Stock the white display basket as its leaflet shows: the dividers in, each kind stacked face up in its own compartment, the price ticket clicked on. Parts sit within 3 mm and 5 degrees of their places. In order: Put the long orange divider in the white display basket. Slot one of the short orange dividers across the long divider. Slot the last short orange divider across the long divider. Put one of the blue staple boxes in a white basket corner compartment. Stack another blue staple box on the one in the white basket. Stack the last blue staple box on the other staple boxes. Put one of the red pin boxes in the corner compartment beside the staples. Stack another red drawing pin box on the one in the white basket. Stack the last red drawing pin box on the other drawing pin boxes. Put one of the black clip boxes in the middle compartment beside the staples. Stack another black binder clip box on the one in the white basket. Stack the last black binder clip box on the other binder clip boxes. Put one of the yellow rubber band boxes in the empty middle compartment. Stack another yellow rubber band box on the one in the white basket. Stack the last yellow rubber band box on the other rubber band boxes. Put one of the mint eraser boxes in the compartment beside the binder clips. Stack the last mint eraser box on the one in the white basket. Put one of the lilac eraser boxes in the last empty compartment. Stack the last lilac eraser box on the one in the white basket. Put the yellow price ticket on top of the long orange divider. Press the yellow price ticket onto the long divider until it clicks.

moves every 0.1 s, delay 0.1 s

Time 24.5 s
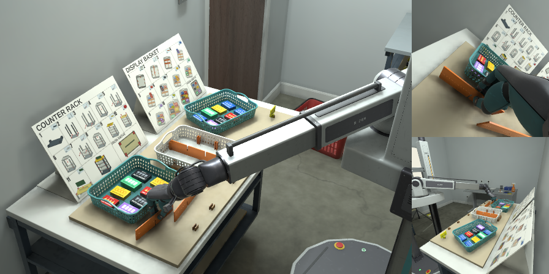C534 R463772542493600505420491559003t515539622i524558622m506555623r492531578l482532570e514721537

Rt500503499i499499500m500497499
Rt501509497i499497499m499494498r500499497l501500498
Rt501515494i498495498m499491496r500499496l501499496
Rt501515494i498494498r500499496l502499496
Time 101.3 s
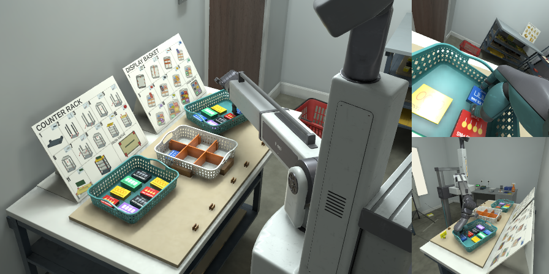C534 R539777710489599509576503565015t515522622i515569623m506534580r491530573l483531563e532724661

Rm500499496r500499496l500500496
Rm500499496r500499496
Rm500499496r500499496l500500498
Rm500499496r500500496
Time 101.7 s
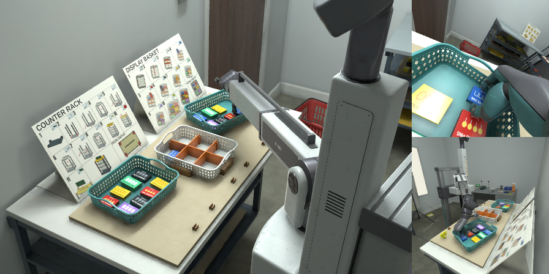C534 R539777710489599509576503565014t515522622i515569623m507533575r492529568l483531558e532724661

hold
Rm500500497r500500497
R500499500
R500493500
R499485500
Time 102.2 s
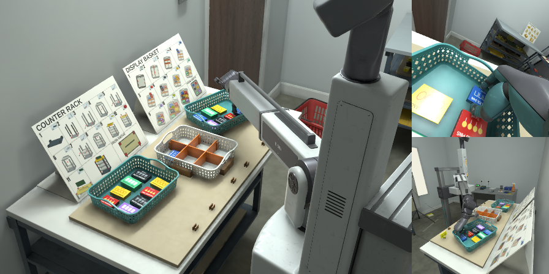C534 R539777710489599509576503565014t515522622i515570623m507532571r492528565l483531557e532724661

R499472500
R499462500
R498458498500502500500
R494462493500503500500
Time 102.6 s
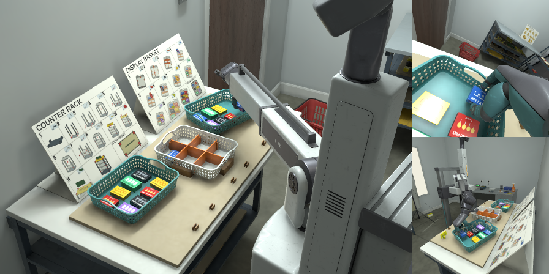C534 R539766710489599509576503565014t515522622i515569623m507532570r492528565l483531557e532714660

R484473482501508501500
R475484470502513501500
R469494462502516501500
R466499459501518502500
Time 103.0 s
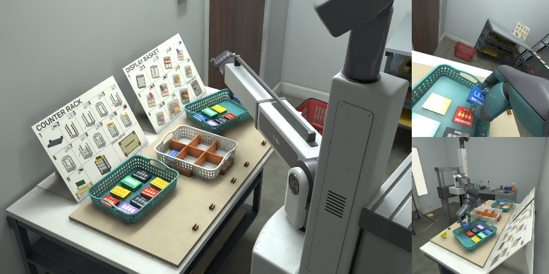C534 R533754702489599512583503556014t515522622i515569623m507532570r492528565l483531557e525703654

R464501458501519502500
R464501458502518501500
R464501457502518501500
R464502457502519501500
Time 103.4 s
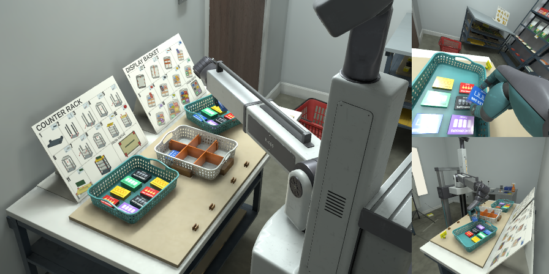C534 R520753687490598517594504535014t515522622i515569623m507532570r492528565l483531557e508703640

R464502458502519501500
R464502458501518501500
R464502458501518501500
R464502458502519501500
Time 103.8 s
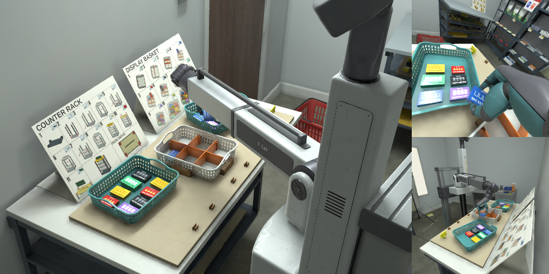C534 R503754667494597524600505505014t515522622i515569623m507532570r492528565l483531557e491704628

R464502458502519501500
R465502458502519500500
R465502458502518500500
R465503460502518500500
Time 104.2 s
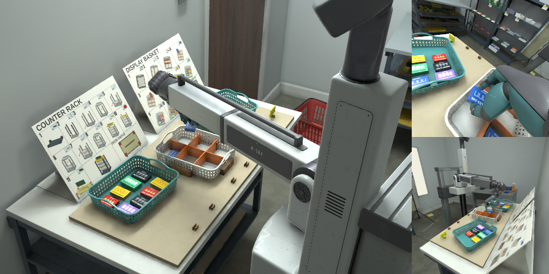C534 R489754651499596529598506481014t515522622i515569623m507532570r492528565l483531557e475705617

R470504465501516500500
R476505472501512500500
R483505481500508500500
R490504489500506500500
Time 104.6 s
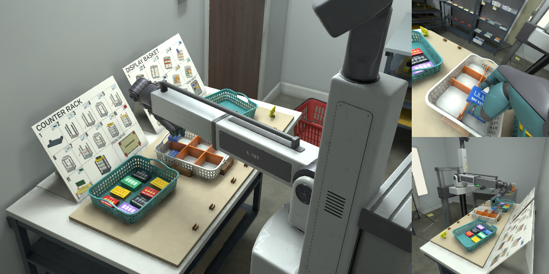C534 R475755633508594532590507457014t515522622i515569623m507532570r492528565l483531557e461706608

R495502495t503517495r500501498
hold
hold
hold
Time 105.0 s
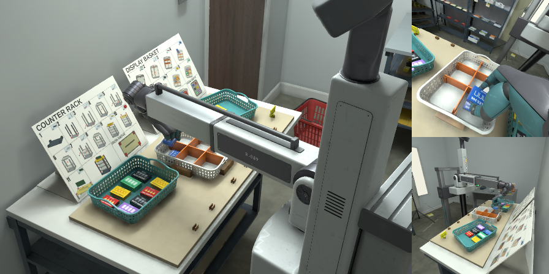C534 R472756630510594532587507452014t516522622i515570623m507532570r492529564l483531557e458707607

Rt500516496
hold
hold
hold
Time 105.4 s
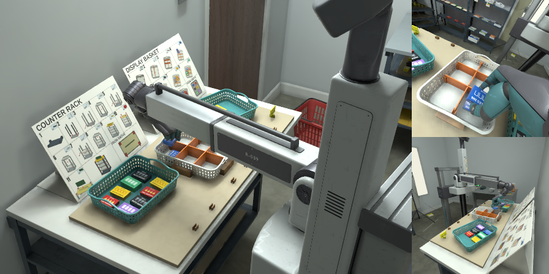C534 R472756630509594532587507452014t516522622i515570623m507532570r492529564l483531557e459707607

hold
R501500501
hold
hold
hold
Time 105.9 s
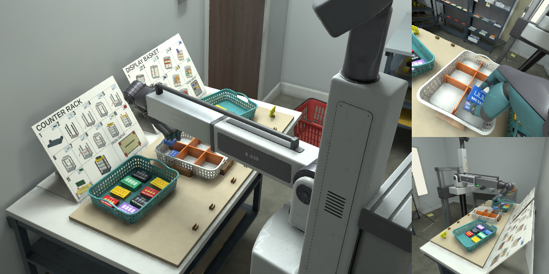C534 R472756630509594532587507452014t516522622i515570623m507532570r492529564l483531557e459707607

R500504501501500498500
R501509501502500495500
R501516500503500494500
R500522500503500494500
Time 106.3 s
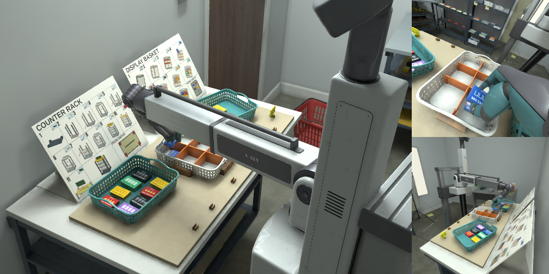C534 R472758630513594533588505452014t516522622i515570623m507532570r492529564l483531557e457710607

R500524501
R500522501
R501515500
R500509500
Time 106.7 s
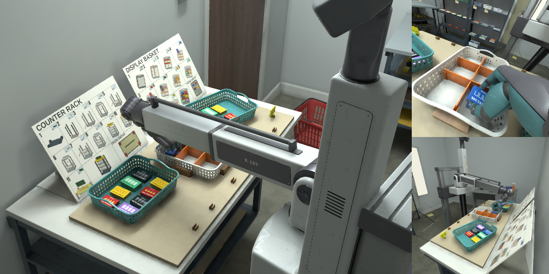C534 R473769631518592536588501452014t516522622i515570623m507532570r492529564l483531557e455720606

R500504500
hold
hold
R500501501t500508498i501492499r500500499
Rt500499500i500499500r500499500
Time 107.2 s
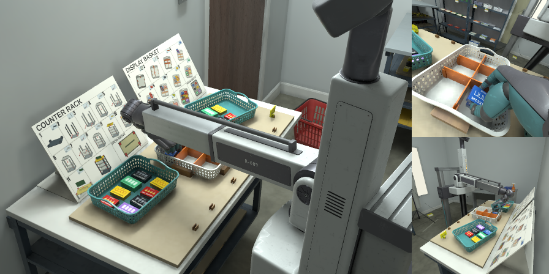C534 R473770630518592536588502452014t516522622i515570623m507532570r492529564l483531557e455722606

R500501500i500501500r499500500
R500501500r500500499
Rt500499500i500501500r500500499
Ri500501500
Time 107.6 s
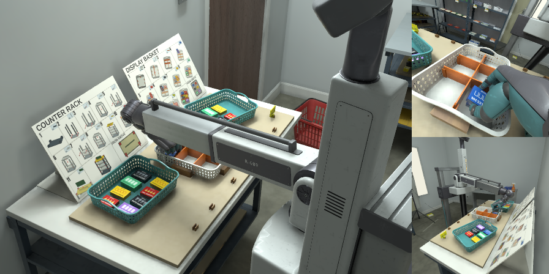C534 R472771630518592536588502452016t516520622i515572623m507532570r492528565l483530557e455722606

R500501501t500497500i500503500
Rt500498500
Rt500499500i500503500m500501507r499501505l500501504
R501500500t500502500r500501506
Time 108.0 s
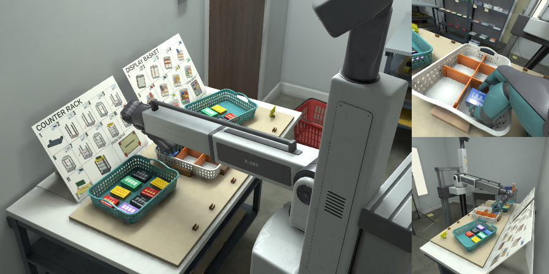C534 R472771630518592535588502452020t516518622i515574623m507532570r492528565l483530557e455723606

R501499500m500501507l500501504
Rl500500503
R500499500l500500504
R500498500i500501499l500500503
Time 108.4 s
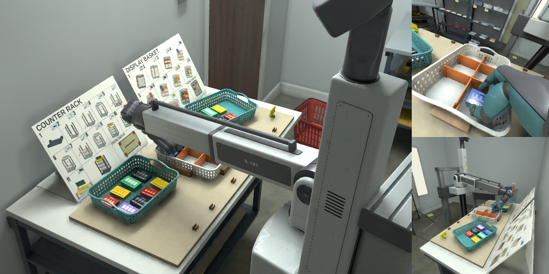C534 R473771630518592535588502452019t516520622i515575623m507533578r492529570l483531561e455722606

Rl500500502
Ri500502499
hold
Ri499504500
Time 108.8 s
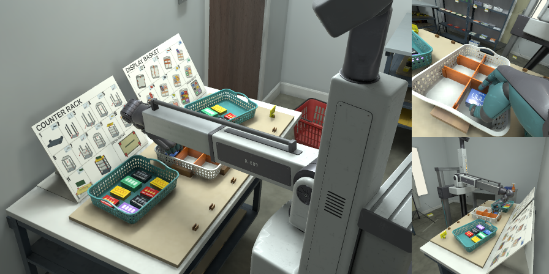C534 R472771630518592535588502452018t516520622i515573622m507533578r492529571l483531564e455722606

hold
R500494501i499505501
R500486501501499501500
R500474501502499502500r499500500
R501465502502498503500i500501500
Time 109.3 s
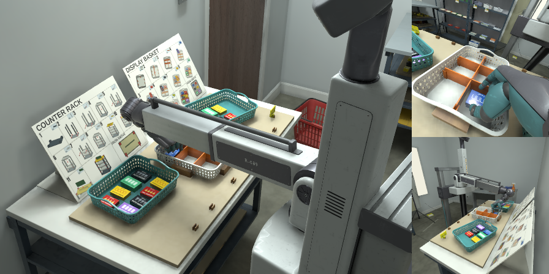C534 R472768631517592536588502453020t516520622i515577623m507533578r492529571l482531564e455719606

R504466509501489503500i500498500m500501503r499501502l500500502
R508475519499478503500t499500500i500497500r500501503l500500504
R512487528496468502500m500501503r500501503l500500504
R514495534494460501500i500498500m500501503r500501503l500501504
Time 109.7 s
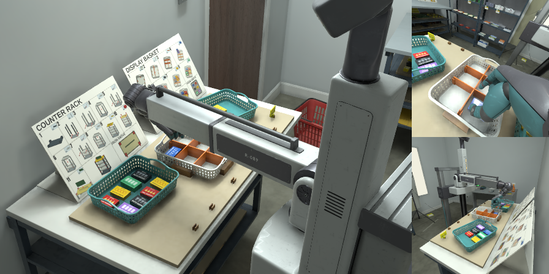C534 R474754634506592539595507468020t516520622i515577623m507534580r491530573l482531565e461707603

R514499537494456499500m500501503r500501503
R515501538494455498500m500501503l500501502
R514501539494455497500m499501503l500501502
R513501539495455497500m499501503
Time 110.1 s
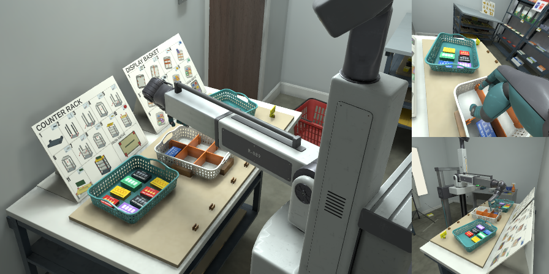C534 R478753647488595528598506521020t515520622i515575623m507535583r492531577l482532569e477704606

R513501538496455496500m500501502
R513501538498455495500
R512501538499455495500m500501501
R512501538499455495500
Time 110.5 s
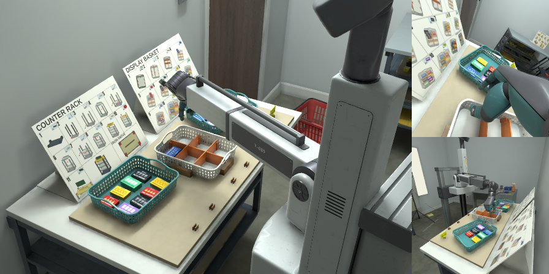C534 R484754663481598509564505577020t515520622i515575623m506536586r492531578l482532570e494703616

R512501538500455494500
R511501538501455494500
R511502537502456495500
R511502536503457496500
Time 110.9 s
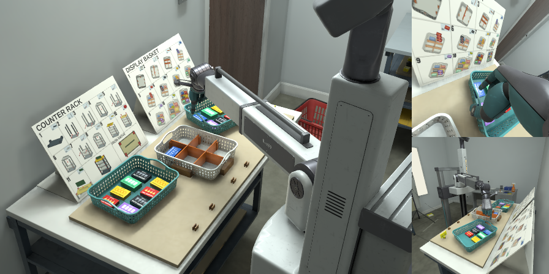C534 R490754680491600496494504600021t515520622i515575623m506536587r492531578l482532570e510703632

R510504532503462497500
R508505526503469498500
R505505517503479499500
R503504510502487499500
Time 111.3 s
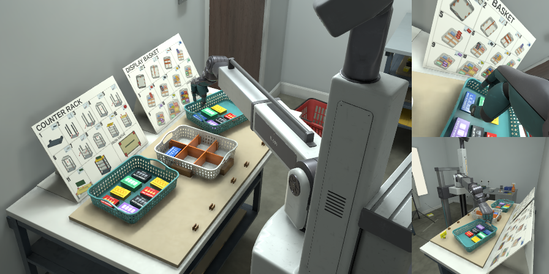C534 R495755694500600497442502581021t515520622i515575623m506536587r492531578l482532570e521704651

R501503505
hold
R500501500500500500500
hold
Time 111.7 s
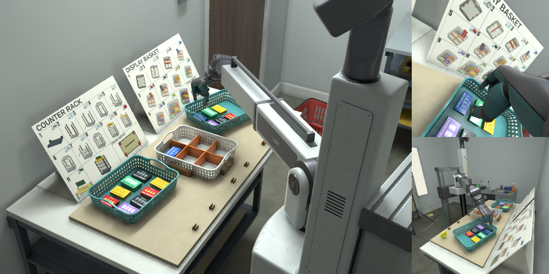C534 R496757697501600499433502574021t515520622i515575623m506536587r492531578l482532570e524705655

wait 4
R499500500
hold
hold
hold
R499505500t500499500i500501500
R499510500t500495500i500505500
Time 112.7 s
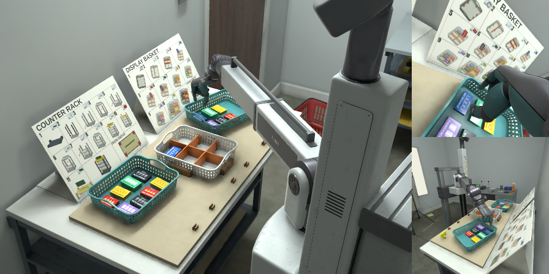C534 R496757697501600499433502574021t515520622i515575623m506536587r492531578l482532570e523705655

R499514500t500492500i500508500
R499517501t500490500i500510500
R499518501
R500518500
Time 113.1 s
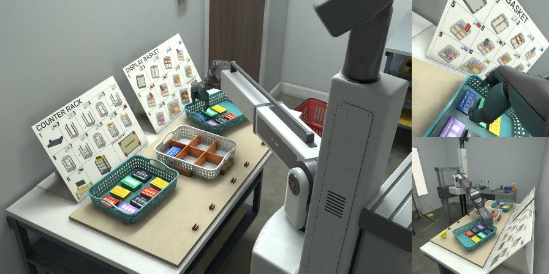C534 R495764697501600499433502574034t515511622i515584623m506537587r492531578l482532570e523710655

R500518500500499500500
R499518500
R499518500
R500518500
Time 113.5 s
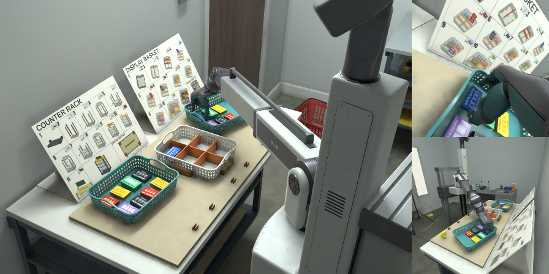C534 R495771697501600499432502573037t515509622i515586623m506537587r492531578l482532570e523717656

R500515500
R500511500
hold
hold
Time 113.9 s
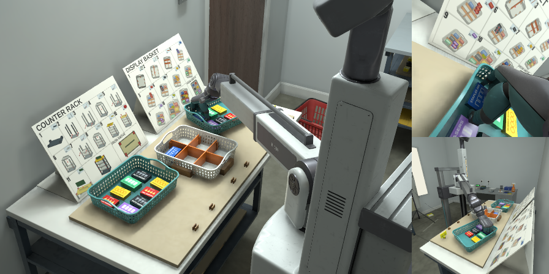C534 R495777697501600499432502573037t515509622i515586623m506537587r492531578l482532570e523723656

R500501500
hold
Rt500502500i500498500
Rt500505500i500494500
Ri500496500
Rt500504500i500495500
Rt500503500i500494501m500500499
Rt501509499i501488500m500498496r500499497l501499498
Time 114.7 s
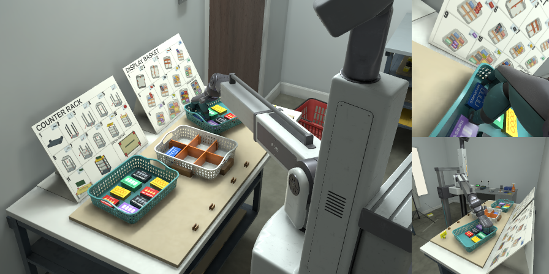C534 R495777697502600499432502573035t515510622i515583623m506537587r492531578l482532570e523723656

Rt501515498i501482499r500499496l502499496
Rt501516498m500498496r500499496
Rt501517498i501483499m500498496r500499496l502500496
Rt501516498m500498496r500499496l501499496
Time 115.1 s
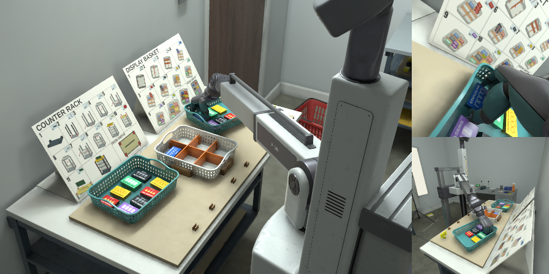C534 R495777697501600499432502573032t515511622i515580623m506535583r492531575l483531567e523723656

Rm500499496r500499496l501499496
Rm500499496r500499496l501499496
Rm501499496r500499496l501500496
R499500501m501499496r500499496
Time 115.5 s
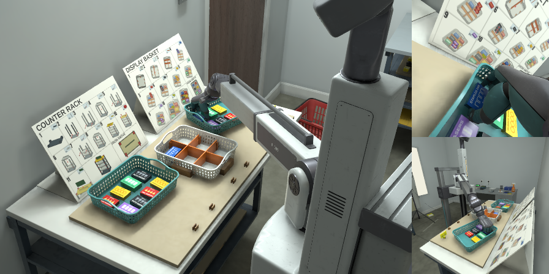C534 R495777697501600499432502573031t515511622i515581623m506533579r492529571l483530562e523723656

R499494501m500499496r500499496
R499485500t500515498m500500496r500500496l500501498
R500471500
R499460499500501500500
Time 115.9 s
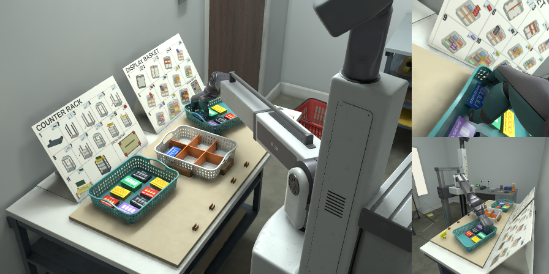C534 R495775697501600499432502573030t515511622i515581623m507532574r492528567l484530558e523720656

R498458496500503500500m500500498r500500497
R496463489499505500500
R491476475499513500500
R485487460499521499500
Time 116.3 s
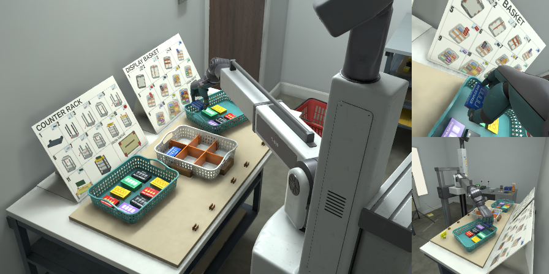C534 R495758695501600499435502576030t515511622i515581623m507532571r492529564l483531556e522706653

R483495451499525498500
R482499449499527499500
R481501448498528499500
R481502448498528499500
